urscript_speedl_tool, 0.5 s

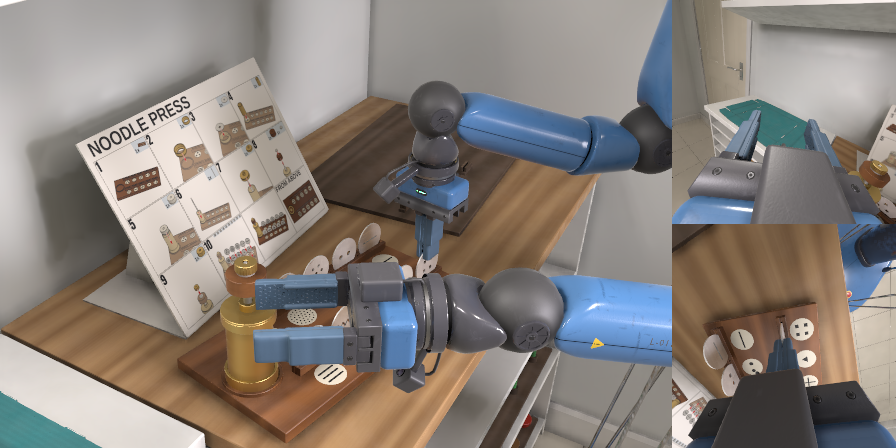R 145 591 951, 3 100 4, 75 0 -66, 1. L -53 401 525, -100 0 -7, -7 1 100, 63. Base. Camera 670, 1 50 86, 100 -1 0

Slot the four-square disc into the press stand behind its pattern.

speedl(in_tool([0.000, -0.002, 0.003, -0.02, 0.00, 0.00]), a=5) # right
rq_move(207) # right
speedl(in_tool([0.000, 0.000, 0.000, 0.00, 0.00, 0.00]), a=5) # left
rq_move(83) # left
set_base([0.000, 0.000, 0.000])
